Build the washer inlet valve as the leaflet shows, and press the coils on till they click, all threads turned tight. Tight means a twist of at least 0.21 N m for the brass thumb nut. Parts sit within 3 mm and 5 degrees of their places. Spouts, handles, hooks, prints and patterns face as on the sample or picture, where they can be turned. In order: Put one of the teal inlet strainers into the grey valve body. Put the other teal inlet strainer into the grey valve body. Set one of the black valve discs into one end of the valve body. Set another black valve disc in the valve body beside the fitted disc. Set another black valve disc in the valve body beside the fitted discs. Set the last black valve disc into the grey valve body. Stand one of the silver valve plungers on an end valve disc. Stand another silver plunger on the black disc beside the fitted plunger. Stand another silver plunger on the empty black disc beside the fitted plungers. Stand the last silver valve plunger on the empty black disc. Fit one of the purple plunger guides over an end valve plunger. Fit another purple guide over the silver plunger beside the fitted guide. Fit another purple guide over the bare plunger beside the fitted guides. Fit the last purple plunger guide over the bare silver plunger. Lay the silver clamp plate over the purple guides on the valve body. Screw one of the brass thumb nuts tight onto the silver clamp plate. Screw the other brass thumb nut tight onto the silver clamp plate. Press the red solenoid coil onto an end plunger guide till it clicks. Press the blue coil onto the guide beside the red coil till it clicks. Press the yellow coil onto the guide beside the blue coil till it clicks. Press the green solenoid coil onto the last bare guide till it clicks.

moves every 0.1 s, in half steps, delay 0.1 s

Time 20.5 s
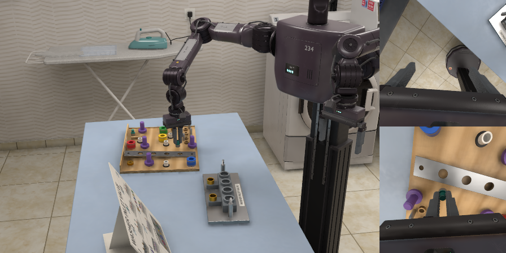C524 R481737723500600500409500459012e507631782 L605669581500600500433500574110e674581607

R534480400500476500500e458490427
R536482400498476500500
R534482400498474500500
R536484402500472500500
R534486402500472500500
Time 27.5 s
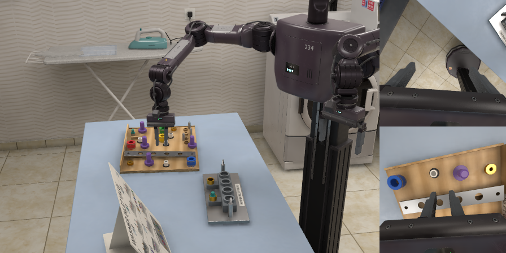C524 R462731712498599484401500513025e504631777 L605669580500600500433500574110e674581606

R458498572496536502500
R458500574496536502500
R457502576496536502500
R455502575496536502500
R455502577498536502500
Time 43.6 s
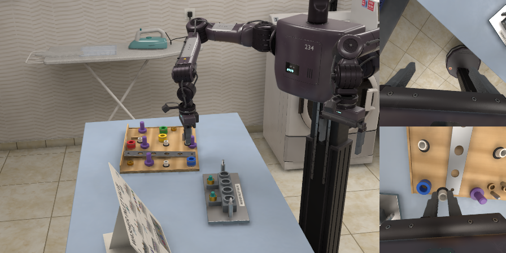C524 R493728706500600500478500598018e501628770 L605669580500600500433500574110e674580606

R542496400
R542498402
R540498400
R540498400
R540498400e500504392
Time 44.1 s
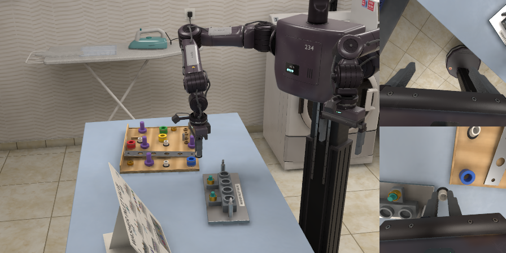C524 R504728678500600500478500598018e495630742 L605669580500600500433500574110e674581606

R542500402e508500392
R540500402
R540500400
R540502400
R540504402
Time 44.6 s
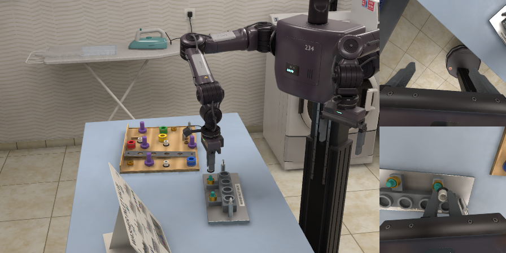C524 R515728649500600501478499598018e501632713 L605670580500600500433500574110e674581607

R540504402e552496399
R540506406e562490400
R536504408
R530508426
R521510451
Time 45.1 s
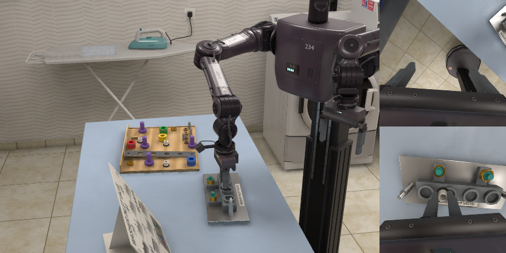C524 R526730622500600501478499598018e517633688 L606670580500600500433500574110e674580606

R512506475
R504500492
R500498502
hold
hold
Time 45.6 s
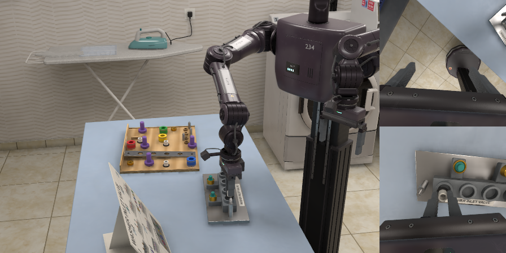C524 R528732617500600500478500598018e520634685 L605669580500600500433500574110e674580606

hold
hold
R500498508
hold
hold
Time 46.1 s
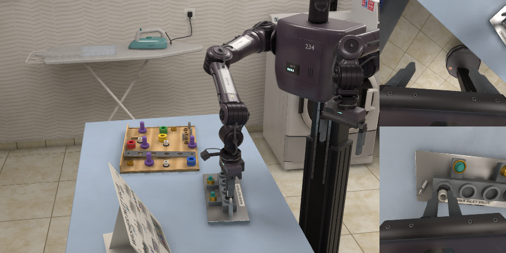C524 R528732617500600500478500598018e520634686 L606670580500600500432500574110e674580606

hold
hold
R500504504
R498510504
R498514504
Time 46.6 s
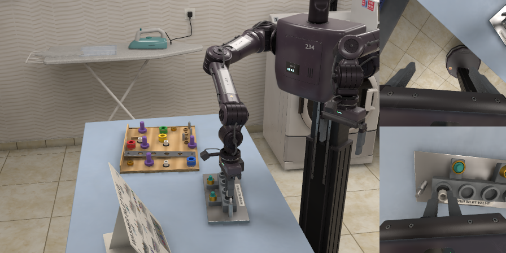C524 R527733617500600500478500598018e520635685 L605670580500600500433500574110e674580606

R500516504
R500516504
R500520504
hold
hold
